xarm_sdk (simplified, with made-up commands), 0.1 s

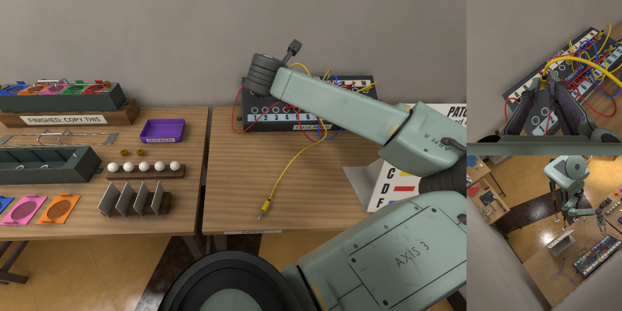R 813 -189 1068, 83 -45 -34, -56 -75 -36, 15. Base. Head -2 47. Camera 236 -3 1311, 68 -2 -73, -3 -100 0
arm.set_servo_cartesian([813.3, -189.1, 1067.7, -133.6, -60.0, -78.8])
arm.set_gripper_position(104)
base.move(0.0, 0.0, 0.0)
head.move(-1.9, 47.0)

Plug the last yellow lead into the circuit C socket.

arm.set_servo_cartesian([844.3, -191.1, 1072.7, -129.2, -67.6, -80.8])
arm.set_gripper_position(1)
